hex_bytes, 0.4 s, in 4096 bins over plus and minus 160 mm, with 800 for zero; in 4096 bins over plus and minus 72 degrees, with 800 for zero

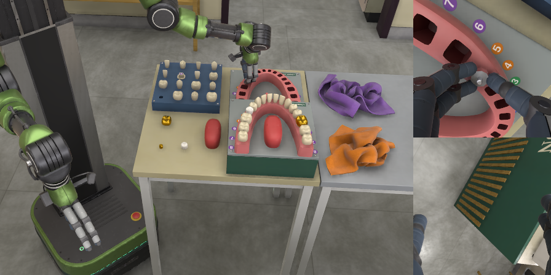R -289 940 611, 33 85 -41, 53 -53 -67, 126, tips 0 -75 146, 12 74 147, -12 74 147. L 167 1095 1413, 0 100 -1, -32 1 95, 10, tips 0 14 145, 12 -15 146, -12 -12 146. Base. Camera 1153, 1 71 70, 100 -1 0

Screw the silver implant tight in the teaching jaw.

8008008008008008000008008008008008008008008008007F47FA7F4806806A5FFFF800800800800800800800800800800800800
